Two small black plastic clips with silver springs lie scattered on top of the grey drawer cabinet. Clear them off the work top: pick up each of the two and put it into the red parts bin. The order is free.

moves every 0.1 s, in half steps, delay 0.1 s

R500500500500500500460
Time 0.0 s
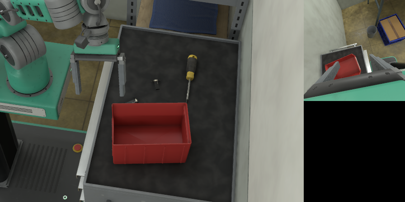C555 R485779456507590457401513511110e422762523

R501502503504502498460
R503504507508506495460
R504508512513512491500
R508512517516516486500
R509516523520520484460
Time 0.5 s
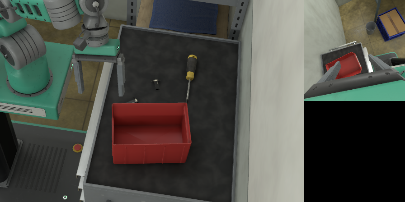C555 R486780458509593464403517520093e420760525

R510518525525522483460
R509520527528522482462
R509520527526522481500
R507518526522520483500
R508518524521518485500
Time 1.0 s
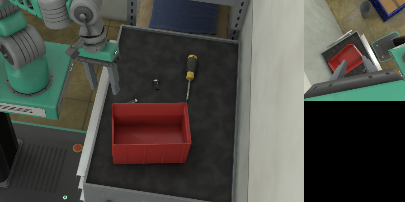C555 R488784464518596481412524540053e414751531

R508520524522518488500
R508522529523520486500
R509524534527520484500
R510528537528520482500
R509532539530520483500
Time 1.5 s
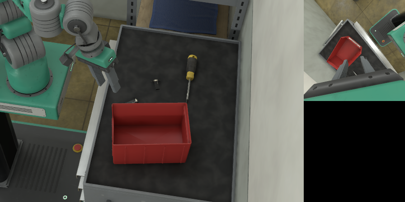C555 R491791472530595498425525562046e413738535

R510534544530522483500
R511536547528522482500
R514544549526520481500
R516550553527520479500
R519560557526520478500
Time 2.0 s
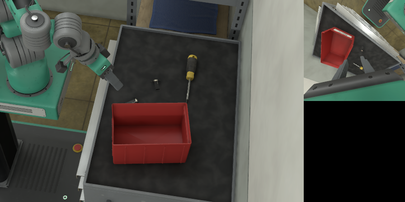C555 R494801485546588513442518580046e411739541

R519568557523522479500
R521576553521524478500
R524580544520526480500
R527580531520526480500
R525574520521526482500
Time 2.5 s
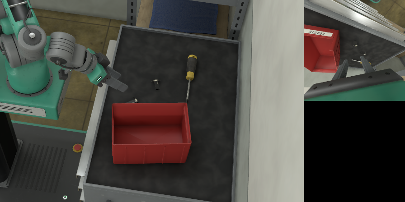C555 R499819496563576517462511592046e407743549

R520562513520524484500
R517550506517520487500
R512534503513514491500
R509522501508510495500
hold
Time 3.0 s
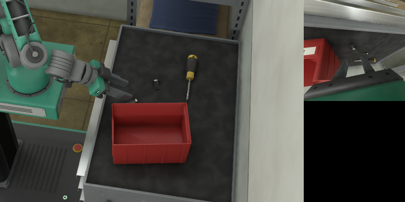C555 R504832498575565515479500598046e408744547

R500502500501502498500
hold
hold
hold
R508512503500498500500
R514528504
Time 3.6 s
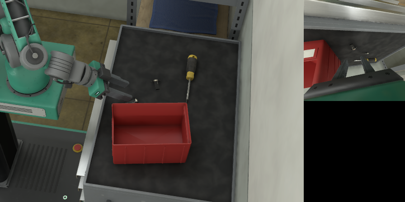C555 R504832499575564515480500598046e408744547

R520546506499494502500
R520554506499494502500
R516552505500494500500
R510544504500498500465
R503530502
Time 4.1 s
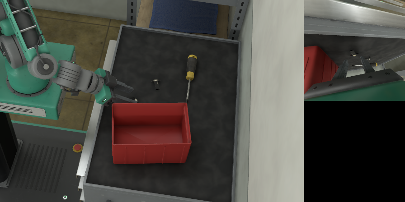C555 R509844500574565519476500597046e413743535

R501520503
R500510500
hold
hold
R500498500500500500477
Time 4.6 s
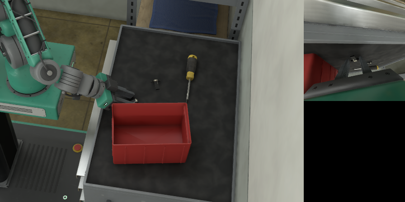C555 R509848500574565518476500597027e414743533

hold
R500500500
hold
R500500500500500500495
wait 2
R498482499
R499460497
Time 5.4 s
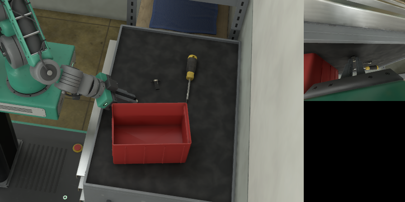C555 R509848500574565518476500597013e413743534

R500428488
R503404481
R504392467498502506500
R505392454497506512500
R508400439497510517500
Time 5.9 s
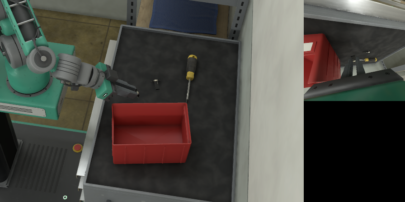C555 R509829496573566517477500597013e409743542

R509414425498512518500
R511430408497512519500
R512452394497512519500
R513480393495512518500
R513500401496510514500
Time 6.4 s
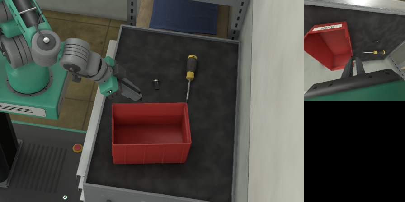C555 R511808473561579508487499599013e415739531

R509512430496508510500
R504514455498506506500
R501508479
hold
hold
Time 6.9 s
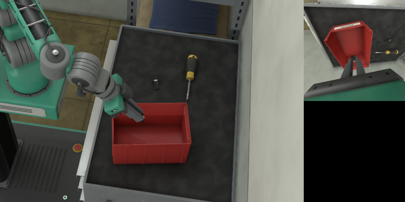C555 R513810459556583504492500600013e420739523

hold
hold
R502518501
R506538502
R511568502498500506500
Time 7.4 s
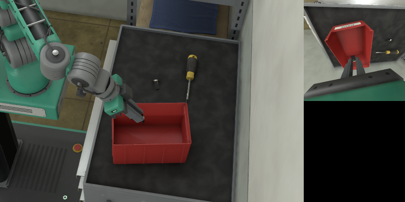C555 R513811459556583504492500600013e420739523

R513590501498500515500
R512604503498500525500
R510600499496500528500
R506582499496500526500
R503564502496500521510
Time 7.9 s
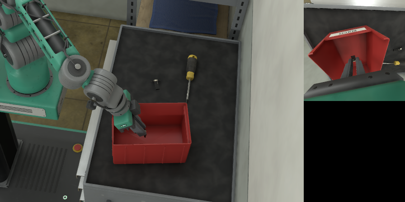C555 R516836460541591504491500600013e427742516

R502542501499500513500
R500526500497502508514
R498512499498502503500
hold
hold
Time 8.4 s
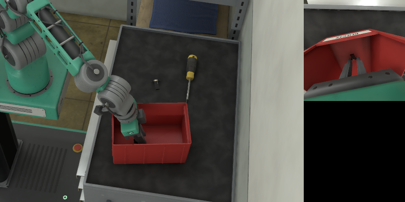C555 R516844460532595502492500600022e431743514

hold
hold
hold
R501484498
R502462501
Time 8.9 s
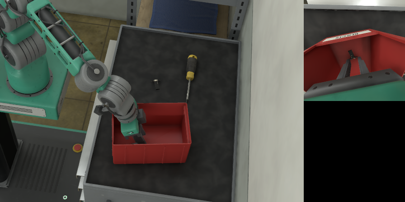C555 R516843460532595502492500600027e430743514

R501434503500500496500
R501412506502498494537
R501398510502498489500
R502392515502496485500
R505394529503496483500
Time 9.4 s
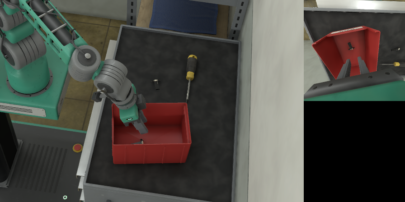C555 R517824461538593503491500600027e426740518

R507402545505496482500
R512422567505496482500
R516452588504496479500
R518492599504496479500
R517524601504496479500
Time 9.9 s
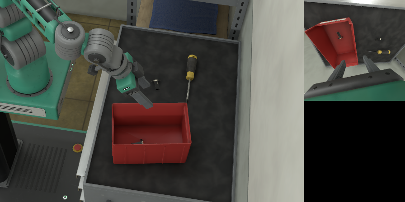C555 R519805477553585506488500599064e417738528

R517548596505496477500
R516558591504496479500
R515568585504496479500
R513572581503496481500
R513574577503496481500
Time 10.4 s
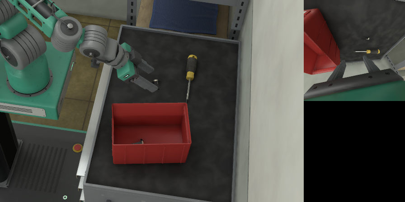C555 R524820502568572511485500599064e403742538

R512572574503496483500
R512566564502496485500
R509554553503498488500
R505538536501500491500
R504524524500500496500
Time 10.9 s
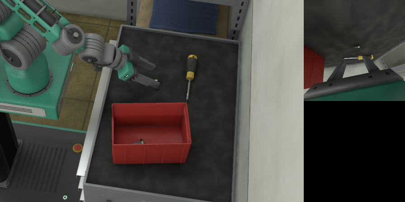C555 R527834517576564514483500598064e402743536

hold
R501502503
R500500500
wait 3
R508516503
R516532505
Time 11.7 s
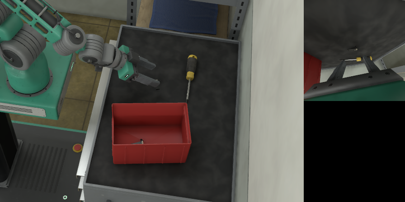C555 R527837519577563514483500598064e403743534

R518546505
R514548504500500500476
R508540503
R504526500
R500512500
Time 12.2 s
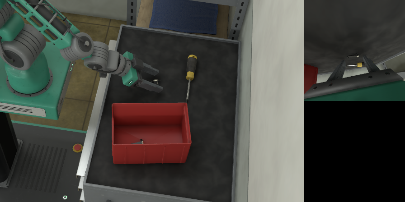C555 R531847520576563514482500598061e413743530

hold
R500500500
R500500500500500500492
hold
hold
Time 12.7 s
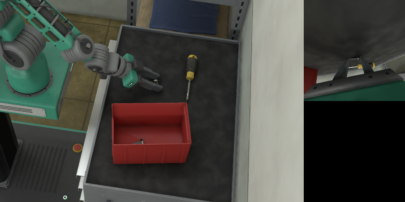C555 R531848520577563514483500598042e413743530

hold
R501482498
R500458496
R499426483499500502500
R499408468498502506500
R500402448500502512500
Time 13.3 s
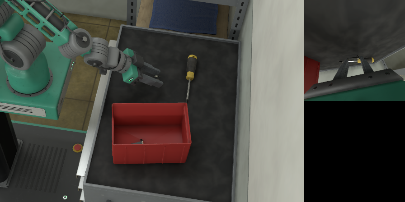C555 R530835517576564513483500599042e406743533

R501404432499504513500
R500418415498504515500
R500428403497506517500
R502444392498506518500
R500456387499506516500
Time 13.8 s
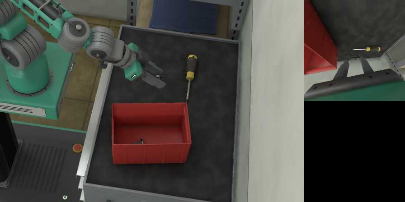C555 R530815495567574509487500599042e410740534

R500470384498506515500
R498478383496506514500
R499488388497504512500
R499498397498504511500
R499502423497504508500
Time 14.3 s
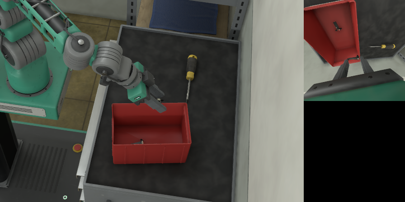C555 R529810467558582506491499600042e424739520

R499502452
R499500478499502502500
hold
hold
hold
